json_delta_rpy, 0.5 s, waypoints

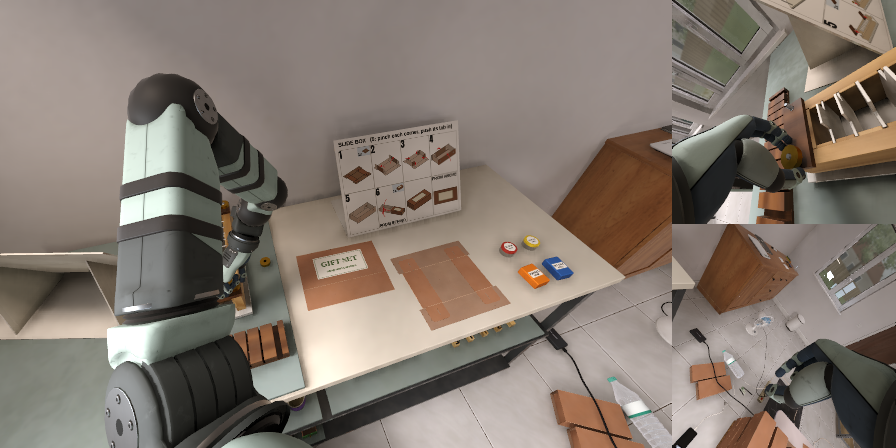R 688 -417 215, 9 -5 -99, 89 -44 10, 6, tips 13 26 105, 13 52 106, 5 37 62, -8 34 55. L 227 485 111, -1 -1 -100, 100 2 -1, 33, tips 11 -17 104, 20 -63 105, 6 -63 105, -8 -34 55. Base. Head 42 45. Camera 115 57 683, 52 48 -71, 68 -74 0

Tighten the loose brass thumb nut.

{"right": {"position": {"x": 0.3, "y": -1.0, "z": -0.7}, "rotation": {"roll": 0.0, "pitch": 0.1, "yaw": 0.0}, "thumb": {"thumb_x": -0.2, "thumb_y": -0.6, "thumb_z": -0.5}, "index": {"index_x": 0.2, "index_y": 0.7, "index_z": -0.7}, "middle": {"middle_x": -0.4, "middle_y": 0.2, "middle_z": -0.6}, "ring": {"ring_x": 0.0, "ring_y": 0.0, "ring_z": -0.6}}, "left": {"position": {"x": 0.7, "y": -0.9, "z": 0.1}, "rotation": {"roll": 0.1, "pitch": 0.0, "yaw": 0.0}, "grip": 0.31, "thumb": {"thumb_x": 1.7, "thumb_y": -4.8, "thumb_z": 0.7}, "index": {"index_x": 0.0, "index_y": 4.0, "index_z": 0.0}, "middle": {"middle_x": 0.0, "middle_y": 5.0, "middle_z": 0.0}, "ring": {"ring_x": 0.0, "ring_y": 0.0, "ring_z": -0.5}}, "base": {"forward": 0.0, "left": 0.2, "turn_left": 0.0}, "head": {"pan": -0.1, "tilt": 0.0}}
